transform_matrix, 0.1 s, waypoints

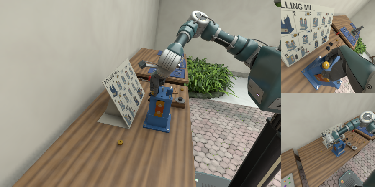R 528 -8 988, 0 0 -100, 33 -94 0, 34, tips 15 22 125, 23 71 125, 6 71 125, -10 40 66, -21 39 60. Base. Camera 473 690 1362, 15 -86 -49, -97 -22 8
matrix: 0.945 0.328 0.000 0.528 0.328 -0.945 0.000 -0.008 0.000 0.000 -1.000 0.988; gripper: 0.034; thumb: 0.015 0.022 0.125; index: 0.023 0.071 0.125; middle: 0.006 0.071 0.125; ring: -0.010 0.040 0.066; little: -0.021 0.039 0.060
base: 0.000 0.000 0.000

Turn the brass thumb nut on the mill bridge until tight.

matrix: 0.680 0.733 -0.001 0.529 0.733 -0.680 0.001 -0.008 0.000 -0.001 -1.000 0.988; ring: -0.010 0.041 0.066
base: 0.000 -0.001 0.000
